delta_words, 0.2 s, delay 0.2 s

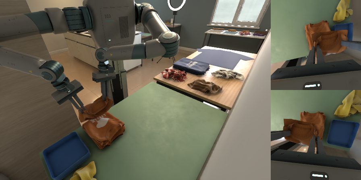R -307 469 496, 19 98 10, -68 21 -70, 7. L -203 469 602, -10 98 -20, -68 -21 -70, 7. Base. Camera 699, -2 57 82, 100 4 0

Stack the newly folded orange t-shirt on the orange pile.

R left 6 down 22 away 4 close 2 L left 4 down 21 away 5 close 1 B500500500
